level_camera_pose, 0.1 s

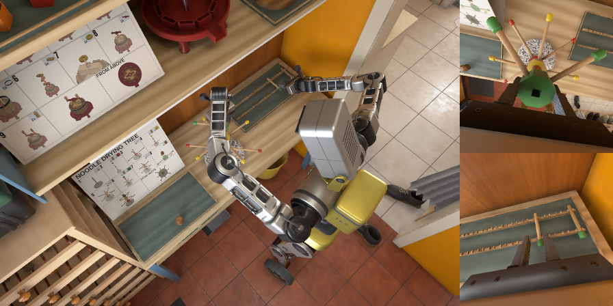R 256 1381 1087, -51 64 57, 75 1 66, 26. L -58 1166 704, 0 100 0, 77 0 64, 60. Base. Camera 1471, -2 90 44, 100 2 0
R564845522449564557575501566026 L485792426500600500577500564060 B500500500

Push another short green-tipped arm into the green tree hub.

R562848524 L485792426500600500577500564050
